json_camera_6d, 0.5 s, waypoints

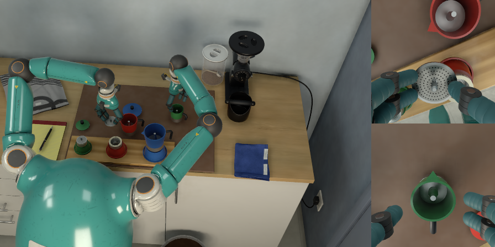R -38 -87 1920, -5 63 78, 58 -62 53, 65, tips 0 -42 145, 12 40 147, -12 40 146. L -302 -19 1786, -5 62 78, 87 41 -28, 32, tips 0 25 145, 12 -24 147, -12 -24 147. Base. Camera 1551, 4 -62 -78
{"right": {"position": [-0.038, -0.087, 1.920], "rotation": [-0.817, -0.472, 0.331, 0.575, -0.621, 0.532], "gripper": 0.065, "thumb": [0.000, -0.042, 0.145], "index": [0.012, 0.040, 0.147], "middle": [-0.012, 0.040, 0.146]}, "left": {"position": [-0.302, -0.019, 1.786], "rotation": [0.496, -0.665, 0.559, 0.867, 0.414, -0.277], "gripper": 0.032, "thumb": [0.000, 0.025, 0.145], "index": [0.012, -0.024, 0.147], "middle": [-0.012, -0.024, 0.147]}, "base": [0.000, 0.000, 0.000]}

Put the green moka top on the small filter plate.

{"right": {"position": [-0.038, -0.089, 1.919], "rotation": [-0.818, -0.471, 0.330, 0.573, -0.627, 0.527], "gripper": 0.065, "thumb": [0.000, -0.042, 0.145], "index": [0.012, 0.040, 0.147], "middle": [-0.012, 0.040, 0.146]}, "left": {"position": [-0.289, 0.027, 1.735], "rotation": [0.495, -0.661, 0.565, 0.868, 0.413, -0.276], "gripper": 0.017, "thumb": [0.000, 0.016, 0.143], "index": [0.012, -0.017, 0.145], "middle": [-0.012, -0.018, 0.145]}, "base": [0.000, 0.000, 0.000]}
